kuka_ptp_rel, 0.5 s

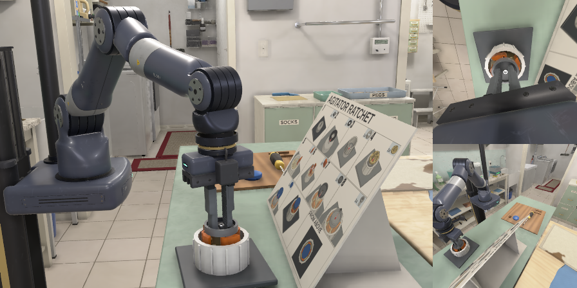R joints 56 59 43 1 77 -166, 412 -513 970, 1 0 -100, 94 35 1, 16. Torso joints 528. Base. Camera 377 -1206 1269, 5 97 -23, 100 -6 -3

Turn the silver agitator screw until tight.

PTP_REL {A1 -0.04, A2 0.11, A3 -0.29, A4 -0.09, A5 0.39, A6 0.15}
GRIP(0.0)
